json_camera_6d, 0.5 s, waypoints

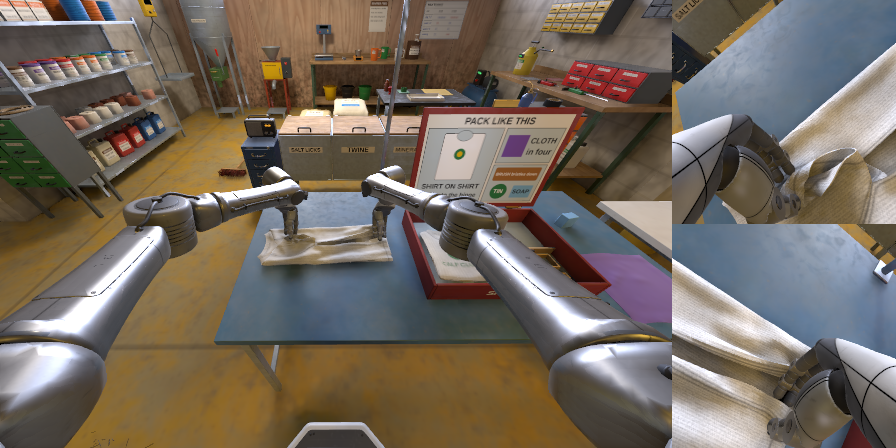R 164 47 863, 0 100 8, -1 -8 100, 22, tips 15 31 134, 25 70 136, 7 69 135, -11 70 132. L -170 38 866, -1 97 25, 0 25 -97, 22, tips 15 -31 134, 25 -70 135, 6 -70 135, -11 -70 132. Base. Head 0 42. Camera 648, 0 -74 -67
{"right": {"position": [0.164, 0.047, 0.863], "rotation": [-1.000, 0.003, -0.006, -0.006, -0.078, 0.997], "gripper": 0.022, "thumb": [0.015, 0.031, 0.134], "index": [0.025, 0.070, 0.136], "middle": [0.007, 0.069, 0.135], "ring": [-0.011, 0.070, 0.132]}, "left": {"position": [-0.170, 0.038, 0.866], "rotation": [1.000, 0.004, 0.003, 0.002, 0.247, -0.969], "gripper": 0.022, "thumb": [0.015, -0.031, 0.134], "index": [0.025, -0.070, 0.135], "middle": [0.006, -0.070, 0.135], "ring": [-0.011, -0.070, 0.132]}, "base": [0.000, 0.000, 0.000], "head": [-0.002, 0.733]}

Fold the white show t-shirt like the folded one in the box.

{"right": {"position": [0.165, 0.040, 0.859], "rotation": [-1.000, 0.000, -0.010, -0.010, -0.186, 0.982], "gripper": 0.022, "thumb": [0.016, 0.031, 0.134], "index": [0.025, 0.070, 0.136], "middle": [0.007, 0.069, 0.136], "ring": [-0.011, 0.070, 0.132]}, "left": {"position": [-0.171, 0.032, 0.868], "rotation": [1.000, 0.004, 0.005, 0.003, 0.383, -0.924], "gripper": 0.021, "thumb": [0.015, -0.031, 0.134], "index": [0.025, -0.070, 0.135], "middle": [0.006, -0.069, 0.135], "ring": [-0.011, -0.070, 0.132]}, "base": [0.000, 0.000, 0.000], "head": [-0.002, 0.733]}
